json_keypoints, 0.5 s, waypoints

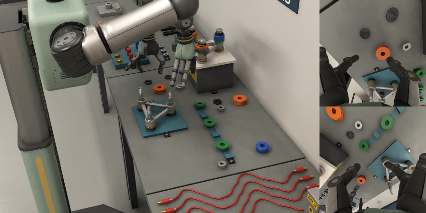R 503 39 173, 6 -3 -100, -67 -75 -1, 60, tips 0 -40 145, 23 102 129, 0 37 147, -23 103 129. L 399 268 95, 0 0 -100, 87 -49 0, 68, tips 0 43 145, 23 -102 129, 0 -42 147, -23 -102 129. Base. Camera 45 -1434 1067, 18 81 -56, 96 -26 -6
{"right": {"points": [495.9, 43.2, 293.1, 529.3, 68.8, 173.9, 476.3, 9.4, 172.8], "thumb": [0.0, -39.8, 145.0], "index": [23.0, 102.5, 129.3], "middle": [0.0, 37.5, 146.8], "ring": [-23.0, 102.7, 129.0]}, "left": {"points": [398.6, 268.4, 215.5, 437.3, 246.9, 95.6, 360.6, 289.5, 95.3], "thumb": [0.0, 43.4, 145.0], "index": [23.0, -102.4, 129.1], "middle": [0.0, -42.0, 146.9], "ring": [-23.0, -102.4, 129.1]}, "base": [0.0, 0.0, 0.000]}

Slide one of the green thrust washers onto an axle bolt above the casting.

{"right": {"points": [532.0, 60.8, 271.0, 573.9, 69.5, 151.9, 502.3, 33.3, 151.1], "thumb": [0.0, -40.5, 144.9], "index": [23.0, 102.7, 129.6], "middle": [0.0, 38.5, 146.8], "ring": [-23.0, 103.2, 129.3]}, "left": {"points": [398.3, 269.1, 215.6, 437.3, 247.3, 95.7, 360.0, 290.3, 95.4], "thumb": [0.0, 43.8, 145.0], "index": [23.0, -102.8, 128.6], "middle": [0.0, -42.4, 147.0], "ring": [-23.0, -102.9, 128.6]}, "base": [0.0, -0.1, 0.000]}
